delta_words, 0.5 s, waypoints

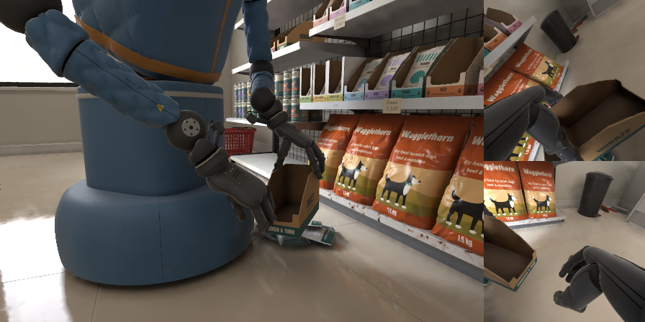R 17 219 571, 8 90 43, 88 14 -46, 27, tips 17 25 124, 25 68 124, 6 68 125, -14 68 121. L 150 173 794, 3 100 8, -89 -1 45, 96, tips 17 15 121, 29 -109 122, 6 -101 125, -17 -101 121. Camera 407, 0 17 98, 100 1 0

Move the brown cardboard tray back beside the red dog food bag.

R right 0 close 1t500500500i500501501m500500500r500500500 L right 46 up 4 away 106 cw 5 close 7t500480505i500509503m500508500r500504500
